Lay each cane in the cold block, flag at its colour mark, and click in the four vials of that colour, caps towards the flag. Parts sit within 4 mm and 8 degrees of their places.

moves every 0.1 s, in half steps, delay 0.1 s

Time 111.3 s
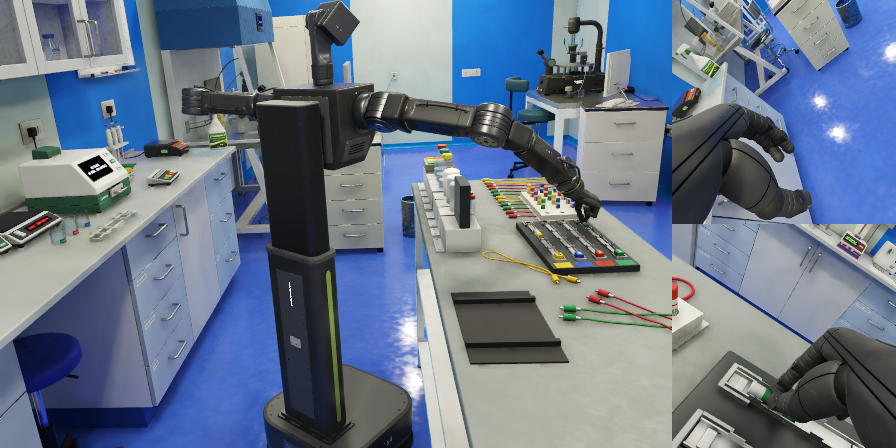C518 R677640654502597523600498497000t513535604i514544606m506536556r492534551l482534546e597559614 L427600818500600500511500401036t513485605i520436605m506436605r492466555l482467550e379544740

Rm500500497r500500498l500500498
R502524500t501511496
R502490502496498504500t501504498i501495498m500500501r500501500l501500500
R500456508490496502500t500490500i499509500m500500505r500500503l500499503
R496436528480490498500t500481500i499519500
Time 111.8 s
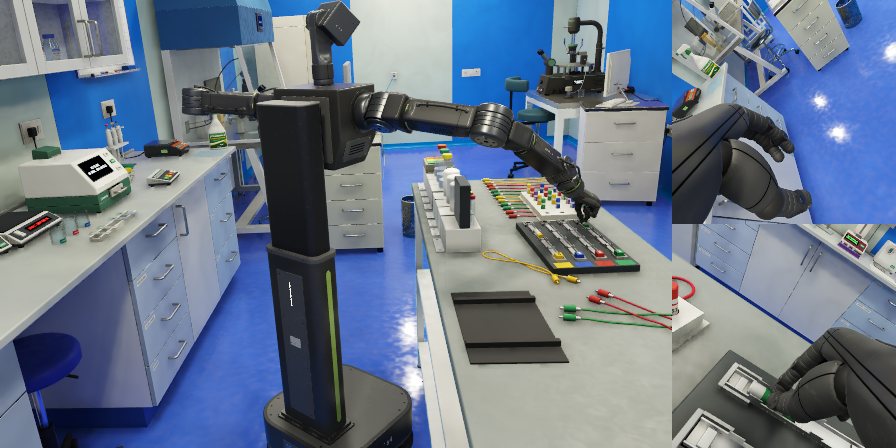C518 R677639654501598521600500498000t513533604i514544605m506536556r492534550l482533545e597559613 L428600817500600500511500401036t513485605i520436605m506436605r492466555l482467550e379544740

R488426552470486494500t500481500i499520500m500500505r500499503
R480442574460482490500i499513500m500500502r500500502l500500501
R476462590456480488500m500500503r500500502l500500501
R478480598454480488500t500498500l500500501
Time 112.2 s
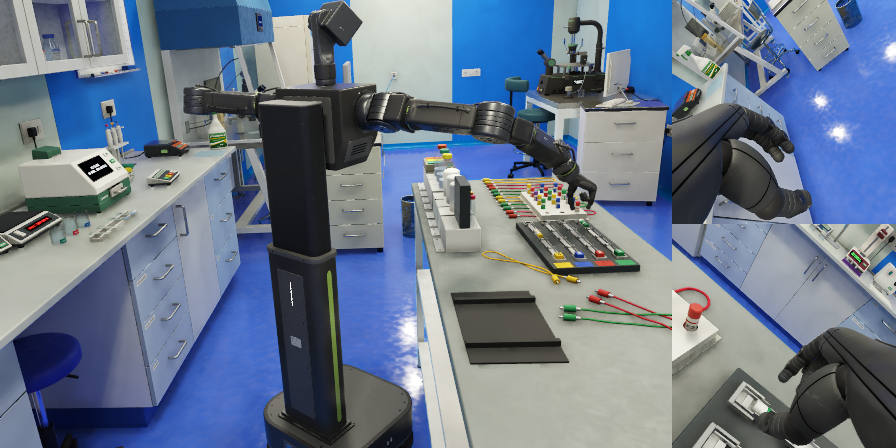C518 R675630662504600504600496507022t513515604i513564605m506536560r492533554l482533548e597557614 L428600817500600500511500401036t513485605i520436605m506436605r492466555l482467550e379544740

R480490600454480488500r500500502l500500501e534518560
R480494600454480488500l501500501
R478494598454478488500l501500501
R476494600454478488500l500500501
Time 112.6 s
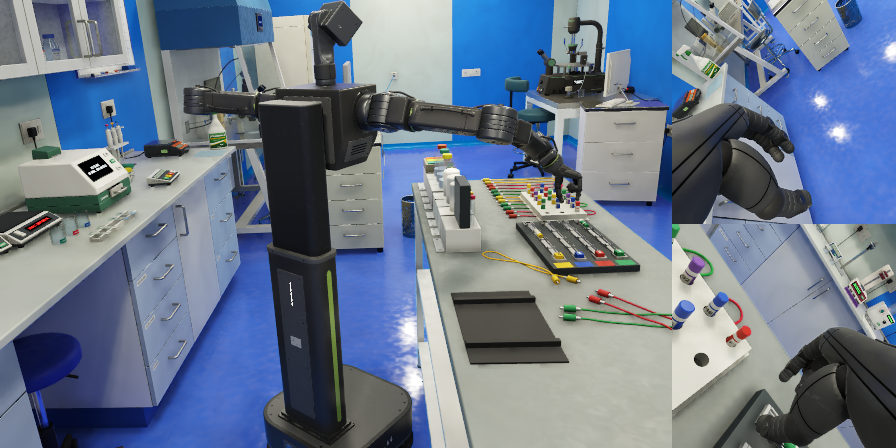C518 R672629677510598480598493519023t513514604i512564605m506536562r492533555l482533549e602561623 L428600818499600500511500401036t513485605i520436605m506436605r492466555l482467550e379544740

R474494600454478488500l500500501
R474496600454478488500
R474498598454480490500
R476498598456480490500
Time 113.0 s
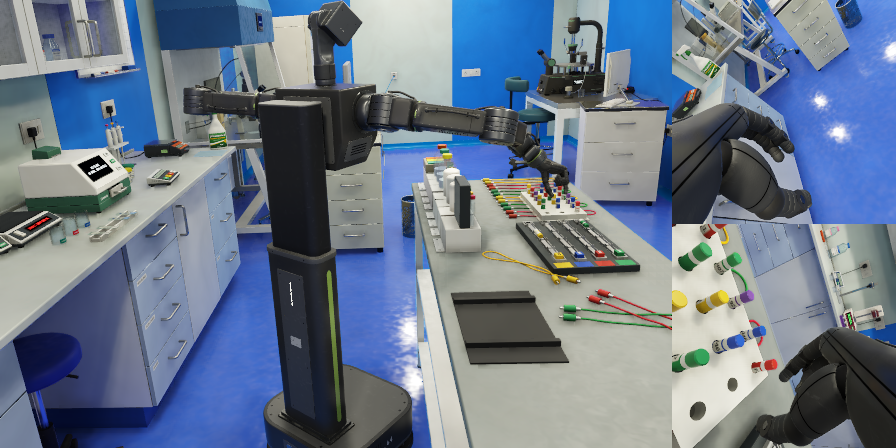C518 R669628691520589459595494532023t513514604i512564605m506536562r492533556l482533550e607564637 L428600818499600500511500401036t513485605i520436605m506436605r492466555l482467550e379544740

R476498598456480490500
R474498598456478488500e510514614
R474506596456480490500e504502620
R478520584464482490500e498504610
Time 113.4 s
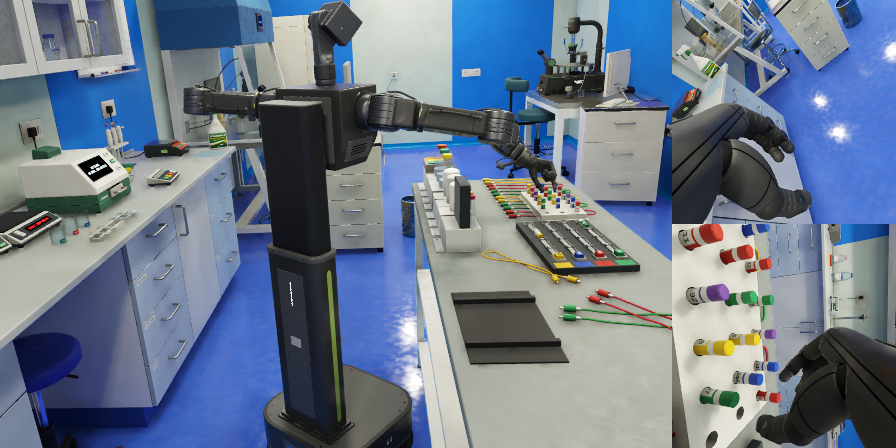C518 R666628704528578444591497541023t513514604i512564605m506536562r492533556l482533550e608567649 L428600818499600500511500401036t513485605i520436605m506436605r492466555l482467550e379544740

R482534566474488494500e492510592
R488532540
hold
R498510506
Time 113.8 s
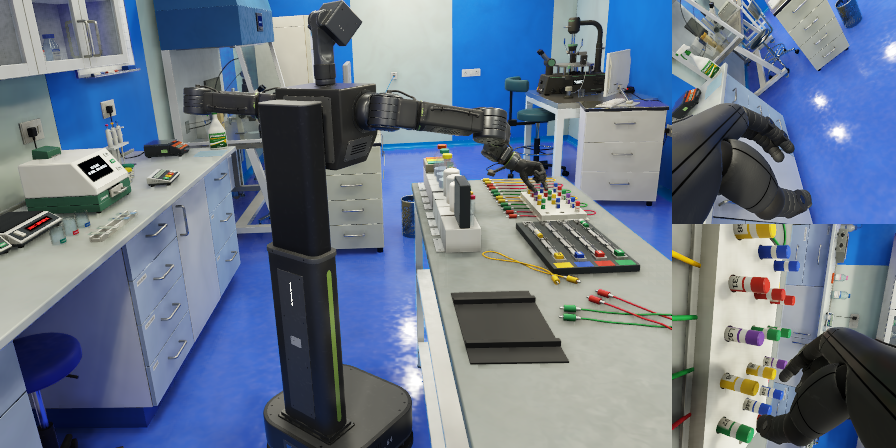C518 R663632714534568436588500547023t513514604i512564605m506536562r492533556l482533550e608568665 L428600818500600500511500401036t513485605i520436605m506436605r492466555l482467550e379544740

hold
hold
hold
R500514498t500503500i500497500
R500528498t500508500i500491500
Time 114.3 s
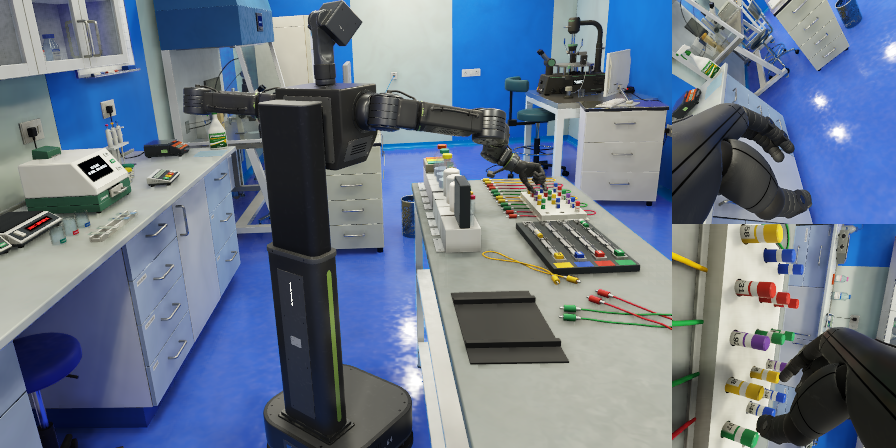C518 R663633715534568436588500547023t513514604i512564605m506536562r492533556l482533550e607569666 L428600818500600500511500401036t513485605i520436605m506436605r492466555l482467550e379544740

R500534496t500512500i501487500
R500532498t500511500i501488500
Rt500509500i501493500
Rt500503500
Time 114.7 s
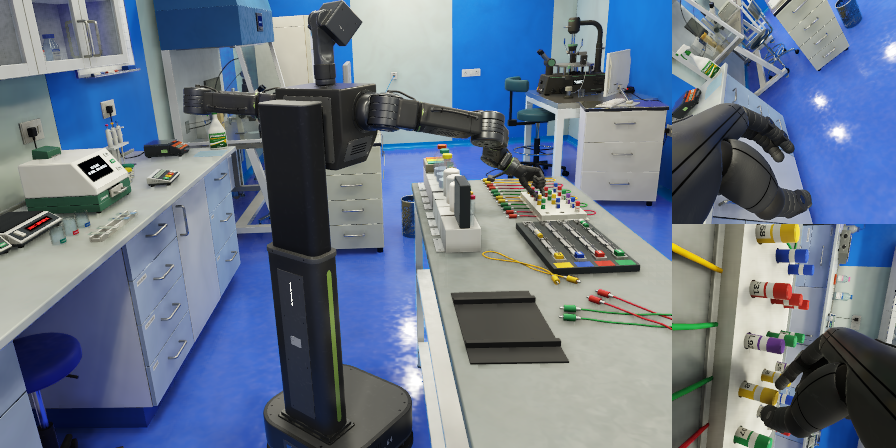C518 R663637715534568435588501547005t513526604i513551606m506536562r492533556l482533550e607571668 L428600818500600500511500401036t513485605i520436605m506436605r492466555l482467550e379544740

Rt501500500i500496499
Rt502504498i501491497m500500499r500501498l500500499
Rt502506498m500500497r500500497l501500498
Rt502508498i502492498
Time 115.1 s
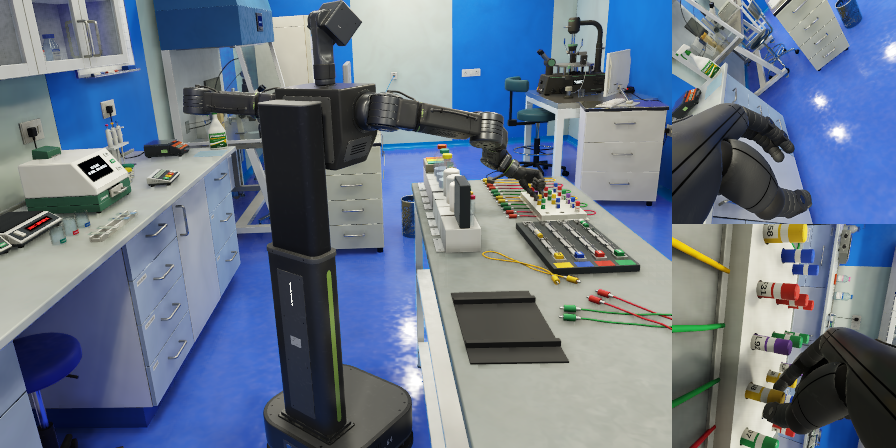C518 R663638715534568436588500547004t512526604i513549605m506536562r492533555l482533550e607572668 L428600818500600500511500401036t513485605i520436605m506436605r492466555l482467550e379544740

Ri501493498m500500497r500500498l501500498
Rm500500497r500500498l500500498
R500498496r500500498l500500498
R500478496
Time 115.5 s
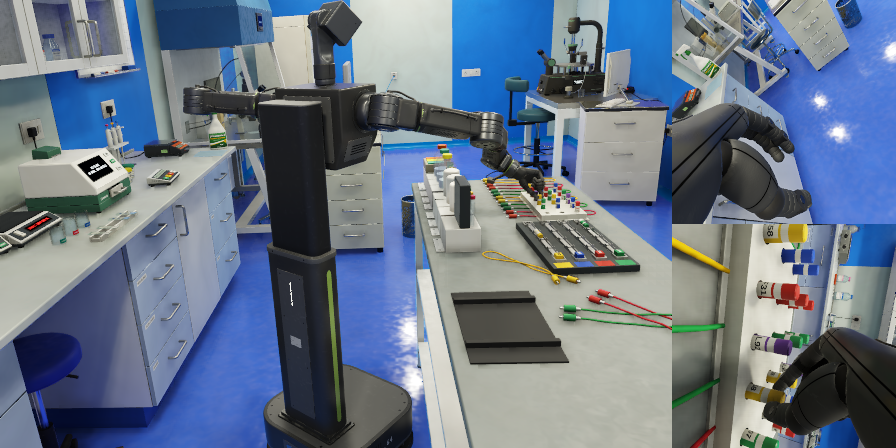C518 R663638715534568436588500547003t512527604i513548606m506536558r492534552l483533547e607572668 L428600818500600500511500401036t513485605i520436605m506436605r492466555l482467550e379544740

R500450496502500500500m500500498r500500498l500501498
R496418486510504502500e516446460
R490402468520510504500e520420442
R480416440532514506500m500501499r500501499l500501499e518414416
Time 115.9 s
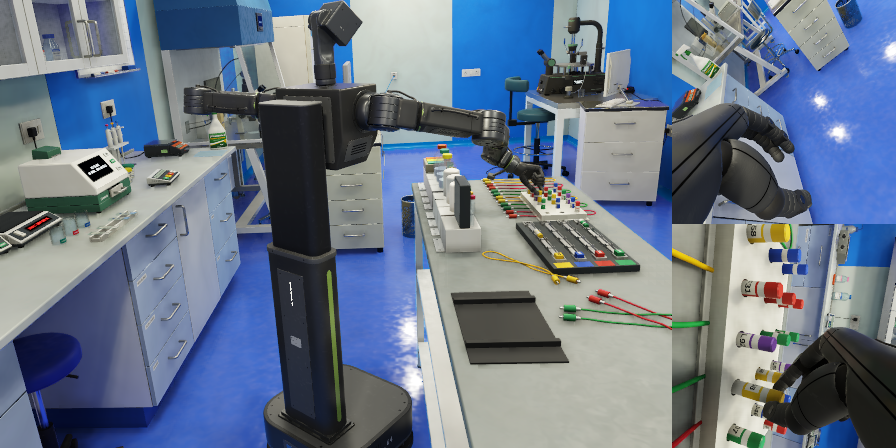C518 R663631714534570437588499547003t513526604i513548605m506536556r492533550l482534545e609565663 L428600818500600500511500401036t513485605i520436605m506436605r492466555l482467550e379544740

R470444414540518510500e508432386
R462472396544522512500e496456366
R458490388546522512500e485474358
R458498386546524512500m500500499r499501499e473486356
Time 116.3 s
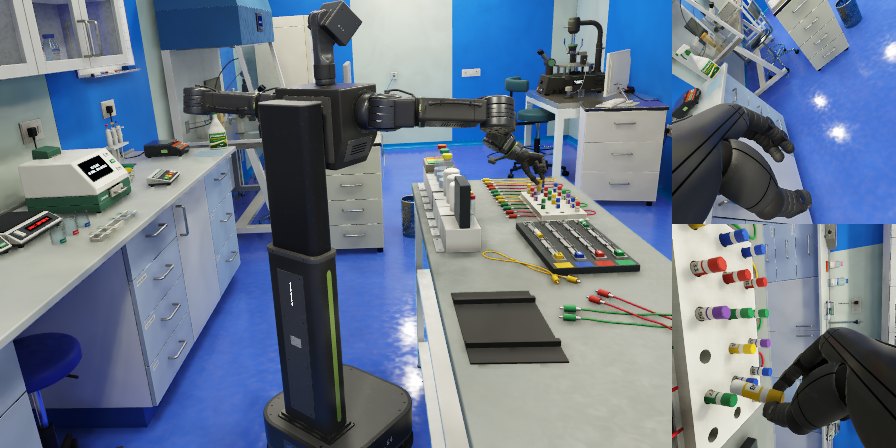C518 R660622705527581448592495540004t513526604i513548606m506537555r492534549l482535544e610557650 L428600818500600500511500401036t513485605i520436605m506436605r492466555l482467550e379544740

R458500384546522512500
R456500384546522514500
R456500384548522512500
R456500384548522512500
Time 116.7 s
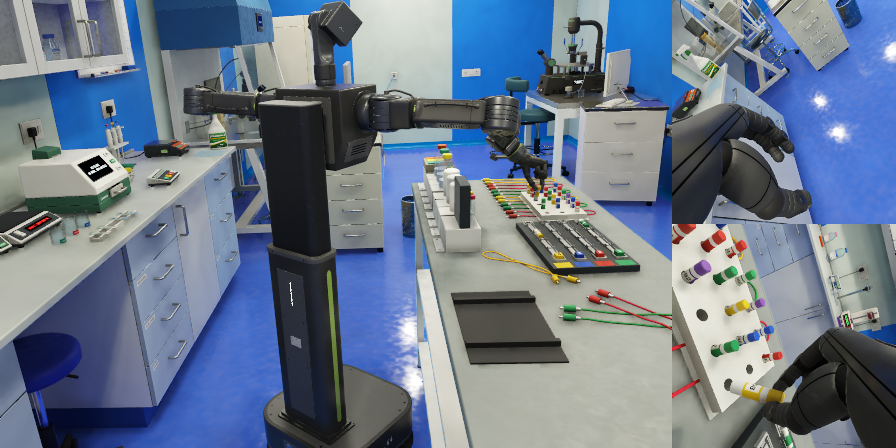C518 R653623686515594469596493526004t513526604i513548606m506537554r491535548l482535544e602556622 L428600818500600500511500401036t513485605i520436605m506436605r492466555l482467550e379544740

R458502384546522512500
R458500384546522512500
R458502384546522512500
R458504384546522512500
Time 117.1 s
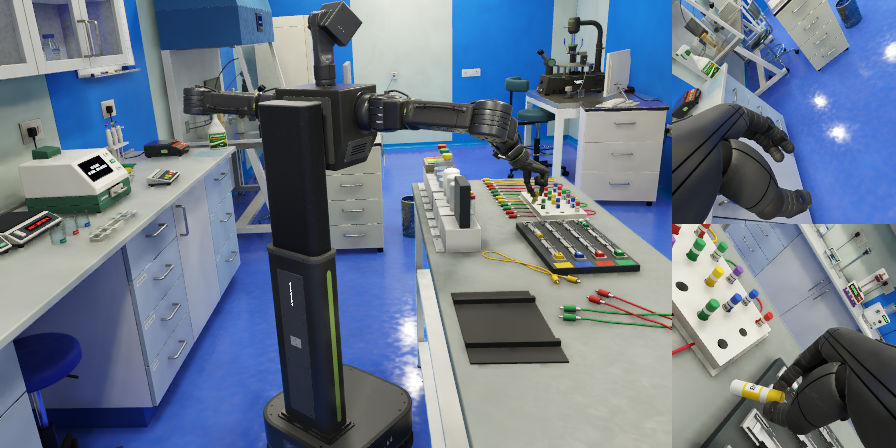C518 R647623671508599489599494515004t513526604i513548606m506537554r491535548l482535544e592555607 L428600818500600500511500401036t513485605i520436605m506436605r492466555l482467550e379544740

R458510388546522512500
R464532406542520510500
R472554428536516508500
R484566456524512506500
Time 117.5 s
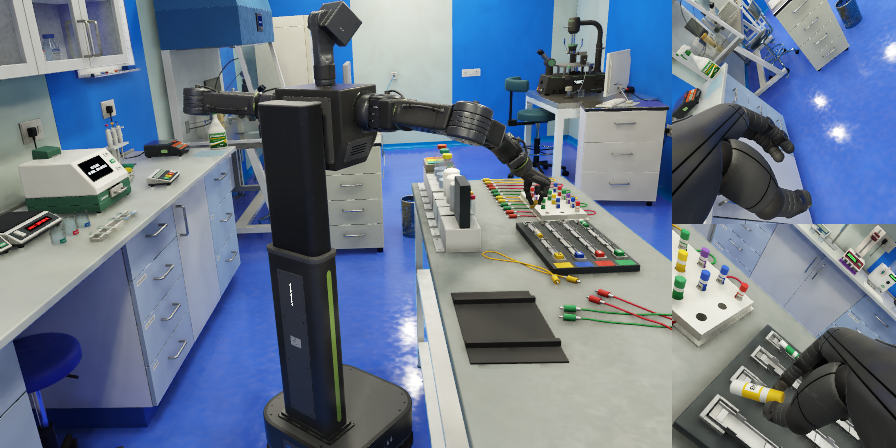C518 R640626654502599515600498501004t513526604i513548606m506537554r491535548l482535544e574553590 L428600817500600500511500401036t513485605i520436605m506436605r492466555l482467550e379544740

R492566478512506504500
R498558492
R500548498
R500540500
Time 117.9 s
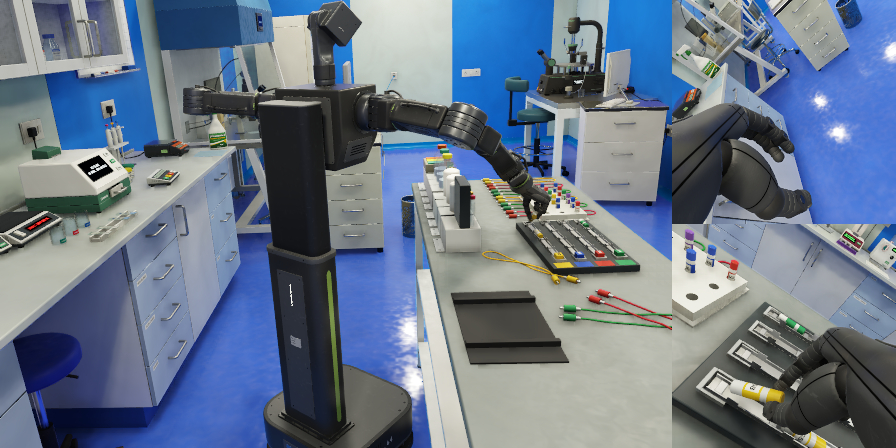C518 R639635650500597523600500497004t513526604i513548606m506537554r491535548l482535544e574554590 L428600817500600500511500401036t513485605i520436605m506436605r492466555l482467550e379544740

R498530500
R498520500
hold
hold
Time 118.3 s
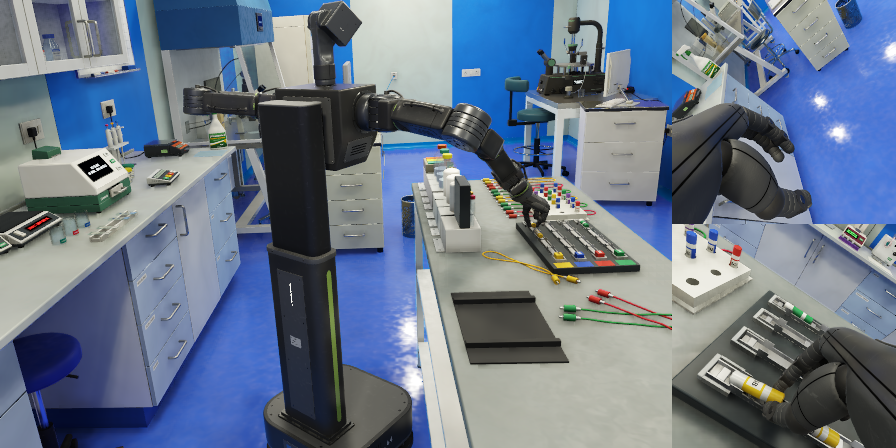C518 R639640650500597522600500497004t513526604i513548605m506537554r491535548l482535544e576556592 L428600817500600500511500401036t513485605i520436605m506436605r492466555l482467550e379544740

R500502500
hold
hold
hold
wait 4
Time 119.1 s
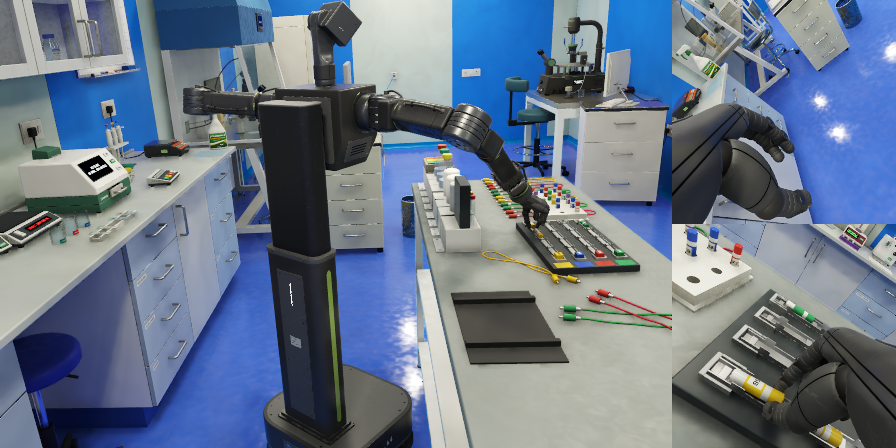C518 R639641650500597522600500497004t513526604i513548605m506537554r491535548l482535544e576556592 L428600817500600500511500401036t513485605i520436605m506436605r492466555l482467550e379544740

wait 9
R500502500t500504499i501496499
R500504500t500501500i500499500
Rt500499500i500501500
R500500500t500498500i499502500
R500490502t500498500i499503500
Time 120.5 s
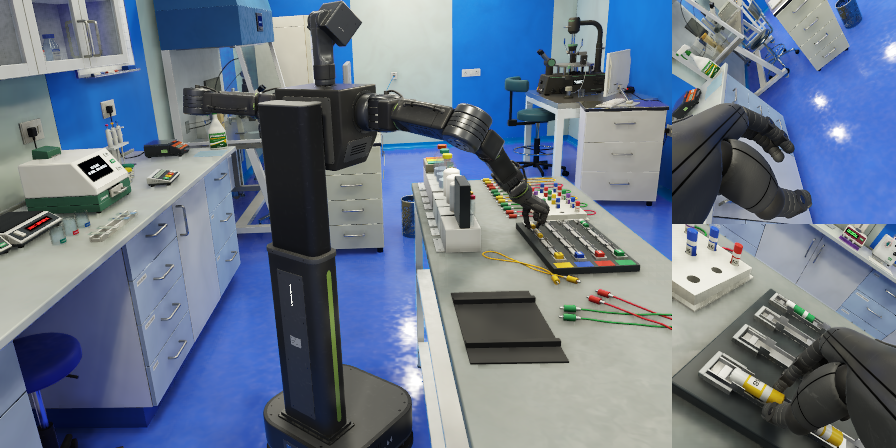C518 R639641650500597522600500497006t513524605i513549605m506537554r491535548l482535544e576556592 L428600817500600500511500401036t513485605i520436605m506436605r492466555l482467550e379544740

R500480506t500498500i499503500
R500478506t500497500i499504500
Rt500499500i499505500m500500503r500500502l500499502
Ri500504500m500500504r500500503l500498503
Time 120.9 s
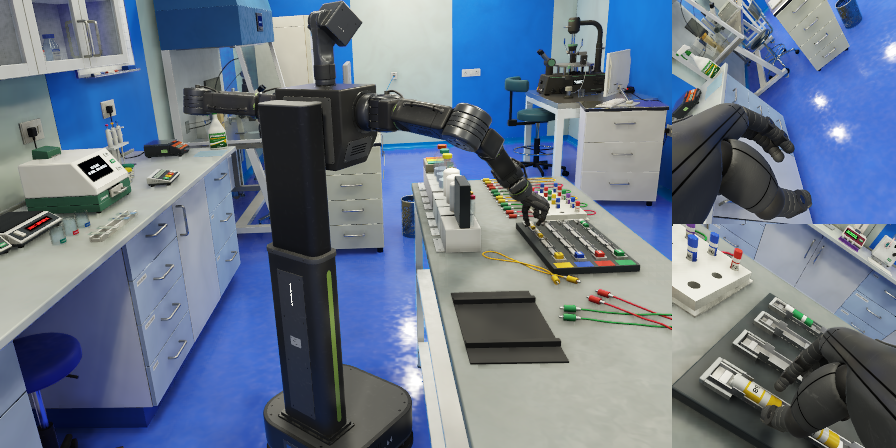C518 R639638651500597522600500497010t513522605i513553606m506537554r491535548l482535544e576555592 L428600817500600500511500401036t513485605i520436605m506436605r492466555l482467550e379544740

Rt500501500r500499503l501498503
Rr500498503l501499503
Rm499500502r500498503
Rt500504500i500496500m499499505r500500504l500500503
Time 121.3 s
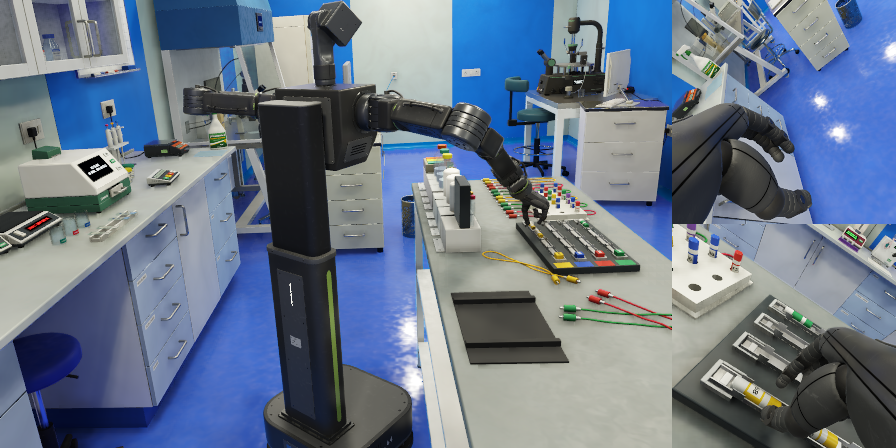C518 R639638651500597522600500497011t513523605i513556606m506537558r491533553l482532548e575555592 L428600817500600500511500401036t513485605i520436605m506436605r492466555l482467550e379544740

R500500504t500506500i500494500
R500500508i500494500
R500500512t500505500i501494500
R500502514t500505500i501494500
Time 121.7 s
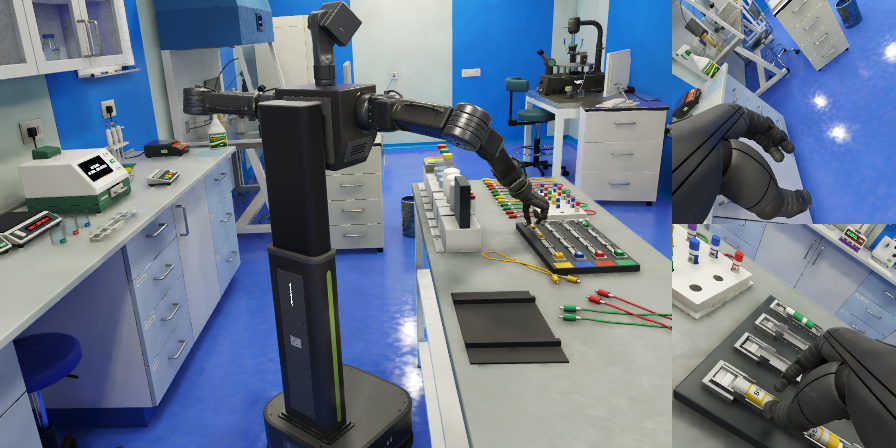C518 R639638651500597522600500497003t513528605i513550606m505536562r491534555l482532550e576555592 L428600817500600500511500401036t513485605i520436605m506436605r492466555l482467550e379544740

R500502514t500505500i501494500
R500502512t500505500i501494499
R500504510t500505500
R500504508t500505498i500494498m500500499
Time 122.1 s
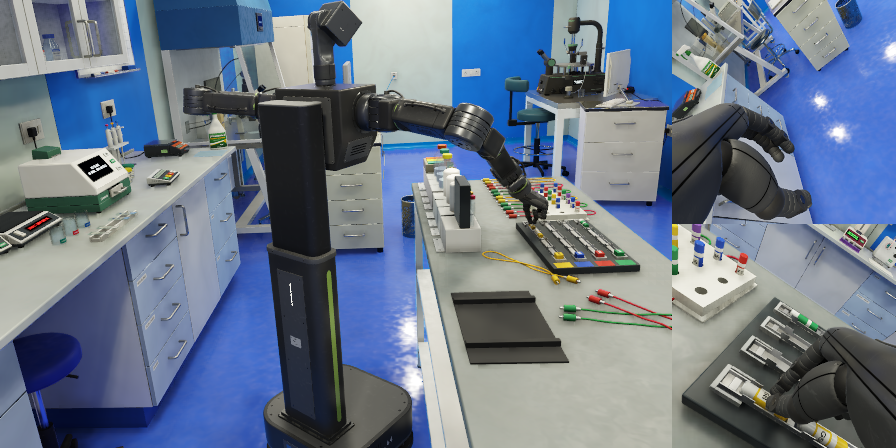C518 R639638654500597522600500497000t513533605i514544606m505536563r491534556l482532550e577556593 L428600817500600500511500401036t513485605i520436605m506436605r492466555l482467550e379544740

R500508506t501509496i501490496m500500498r500500498l500500498
R500510504t501505498i501494498m500500497l501500498
R500514502r500500497l501500498
R500518500t501508498i502492497m500500497l501500498
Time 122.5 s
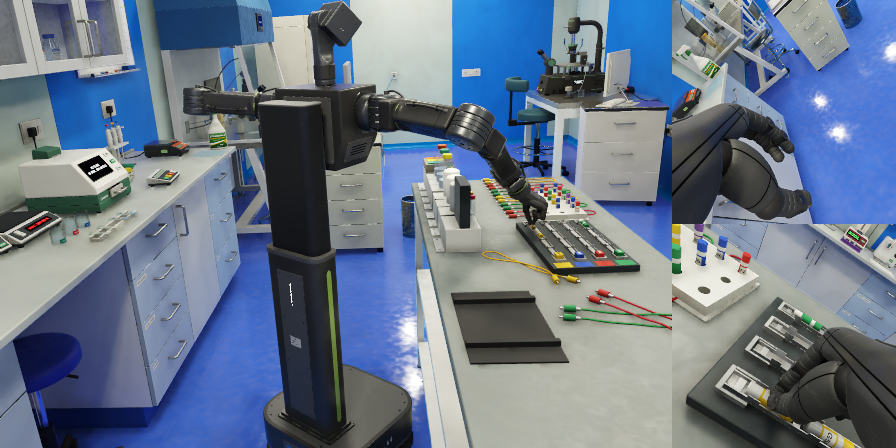C518 R639639655500597522600500497000t512534604i514543605m505536560r491534554l482532549e578556594 L428600817500600500511500401036t513485605i520436605m506436605r492466555l482467550e379544740

R500524500r500500498
R500530500i501491497m500500497r500500498l500500498
R500532500t501510496i501489496r500500498
Rt501511496i501488495m500500498r500500498l500501498
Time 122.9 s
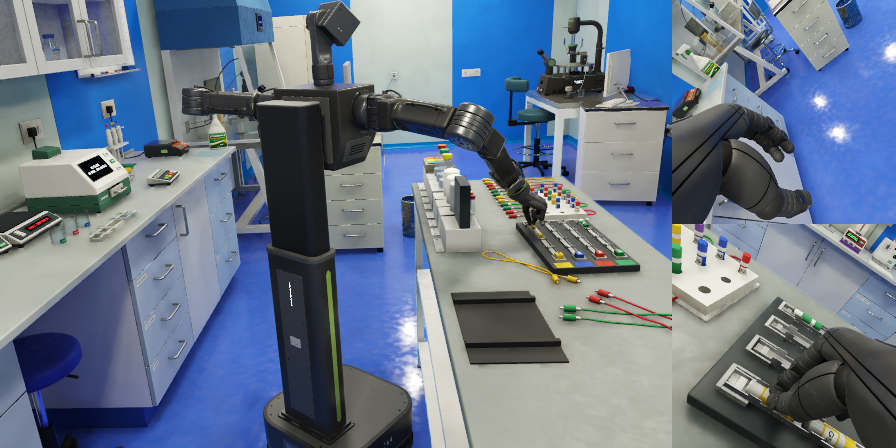C518 R638640655501597523600499497000t513535605i515543606m505536557r492534551l482533546e579556594 L427600817500600500511500401036t513485605i520436605m506436605r492466555l482467550e379544740

Rm500500498r500500498
hold
Rm500501498r500501498l500501498
hold
R502524498t502510496
R504488502496498502500t501503498i501495498m500500501r500500501l500500501
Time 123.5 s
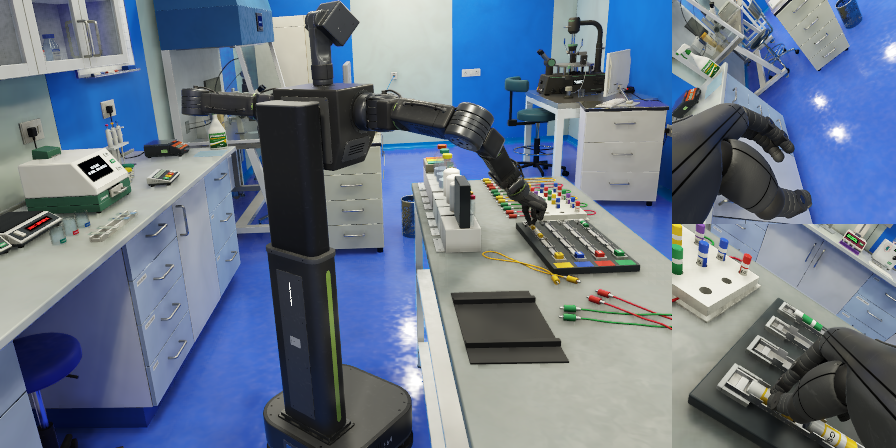C518 R638640655502597523600499498000t512535604i514544606m505537554r492534548l482534543e579556594 L427600817500600500511500401036t513485605i520436605m506436605r492466555l482467550e379544740

R506448512492496500500t500490500i499509500m500500505r500498503l501499504
R516422546482486496500t500482500i498520500r500500504l500499504
R524410584474478492500t500482501i498520500m500499504r500500504
R530424618466470488500m500500502
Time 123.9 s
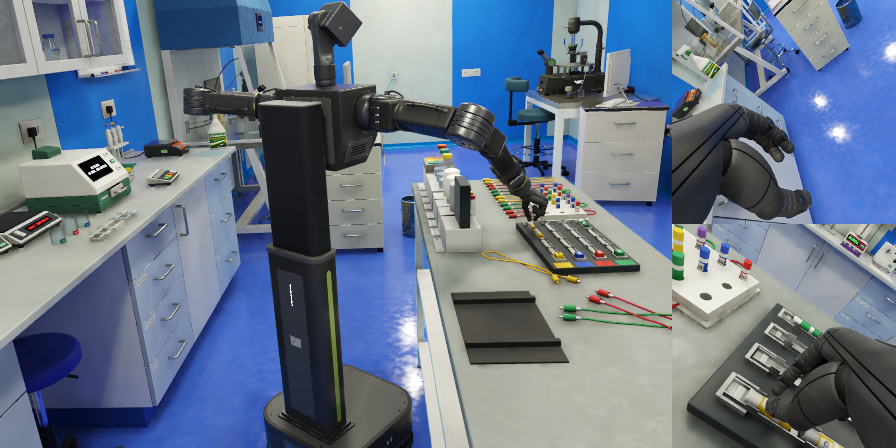C518 R640633658502598518600498501011t512523604i513555606m505537558r492534551l482533547e580555595 L428599817499600500511500401036t513485605i520436605m506436605r492466555l482467550e379544740

R536442638460468488500m500500502r500500502l500500501
R541456648458468486500m500500502r500500502l500500501
R543462652458468486500m500500502l500500501
R543464654460466486500r500500502l500500501
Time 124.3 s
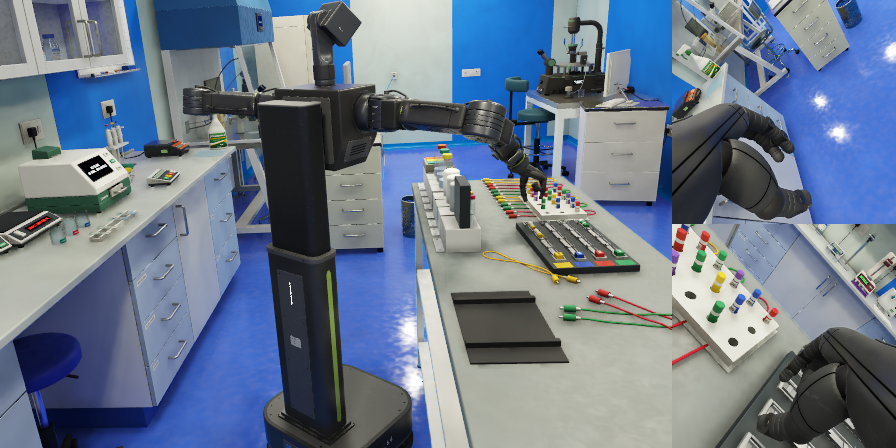C518 R646624677507600498598494518023t512515605i512564605m505537561r492534554l482533548e595555610 L428600818500600500511500401036t513485605i520436605m506436605r492466555l482467550e379544740

R541464654460466486500m500500501r500500501e581498650
R539464654460466486500m500500501l501500501
R539464652460466486500
R541464652460466484500
